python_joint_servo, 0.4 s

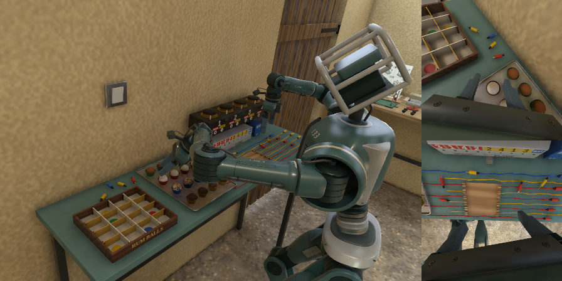R joints 96 72 -80 123 -80 103 -128, 357 -302 177, 0 -1 -100, 0 -100 1, 110. L joints 89 22 -99 85 49 -84 -80, 615 136 83, 57 32 -76, 50 -86 2, 51. Torso joints 376. Base. Camera 51 992 731, 36 -82 -45, -89 -45 10
right.servo_j([1.676, 1.261, -1.390, 2.145, -1.390, 1.797, -2.236])
right.gripper.move(0.110)
left.servo_j([1.548, 0.379, -1.730, 1.480, 0.848, -1.468, -1.404])
left.gripper.move(0.051)
torso.move(0.376)
base.move(0.000, 0.000, 0.000)

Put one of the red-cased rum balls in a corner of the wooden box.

left.servo_j([1.522, 0.363, -1.749, 1.461, 0.812, -1.408, -1.437])
